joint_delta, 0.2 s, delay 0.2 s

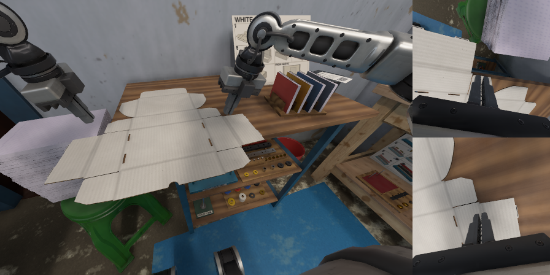R joints 106 51 -92 102 -80 82 -126, 475 -190 883, 19 19 -96, -1 -98 -20, 4. L joints 115 44 -103 89 104 -84 135, 515 213 898, 17 -9 -98, 99 4 17, 4. Torso joints 231. Base. Head -15 42. Camera 121 -22 1111, 72 -19 -67, -26 -97 0

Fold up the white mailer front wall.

R470638541614606403506506 L466519546411603489426509 B500500500
